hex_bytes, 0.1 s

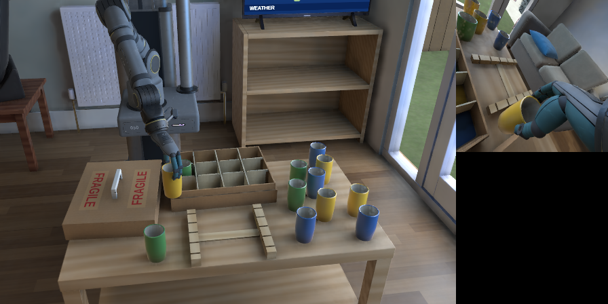R -157 636 1009, 0 100 0, 54 0 -84, 47, tips 13 8 104, 17 68 105, 3 68 105. Base. Camera 1256, 0 49 87, 100 0 0

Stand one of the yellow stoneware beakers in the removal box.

9297F0804803803723995800800800800800800800800800800800800
